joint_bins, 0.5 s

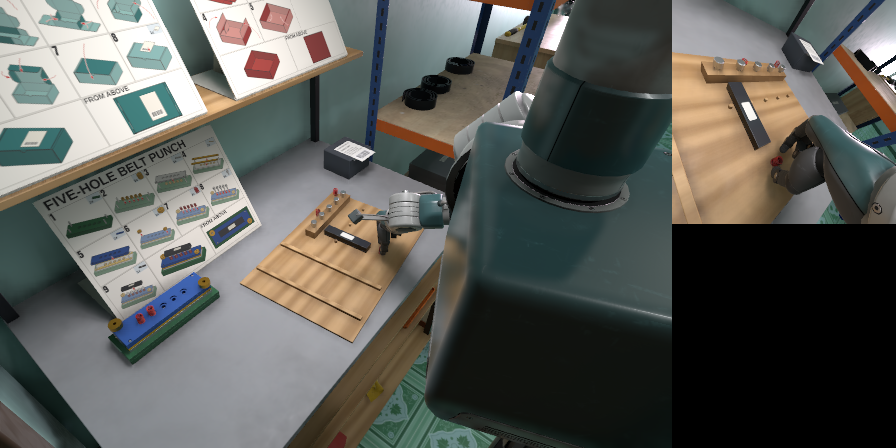R joints -51 38 20 119 2 -68 87, 219 -470 35, 0 0 -100, 33 -94 0, 13, tips 15 27 124, 16 66 126, 6 44 74, -10 40 66, -22 39 60. Torso joints 814. Base. Camera 141 264 736, 20 -73 -66, -96 -29 3

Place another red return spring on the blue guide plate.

130 127 126 126 127 129 128 17 128 131 128 128 123 128 128 128 128 128 128 128 128 128 128 128 128 128 128
